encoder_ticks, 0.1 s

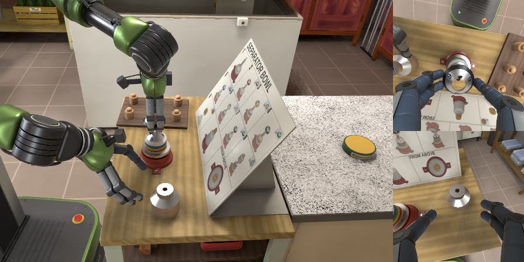R joints 14 -12 89 58 -62 38, 509 -217 89, 68 0 -73, 1 -100 0, 81, tips 0 -50 145, 12 49 146, -12 49 146. L joints -36 33 49 -28 -111 -47, 524 -42 134, -1 0 -100, -19 98 1, 51, tips 0 35 145, 12 -34 147, -12 -32 146. Torso joints 798. Base. Camera 647 -744 651, -2 79 -61, 100 5 4
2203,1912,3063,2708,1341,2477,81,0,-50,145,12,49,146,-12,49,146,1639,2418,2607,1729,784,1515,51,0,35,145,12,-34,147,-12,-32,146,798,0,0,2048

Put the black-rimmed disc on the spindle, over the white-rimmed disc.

2188,1983,2930,2737,1384,2425,81,0,-50,145,12,49,146,-12,49,146,1648,2480,2439,1758,858,1555,36,0,23,143,12,-22,145,-12,-22,144,798,0,0,2048
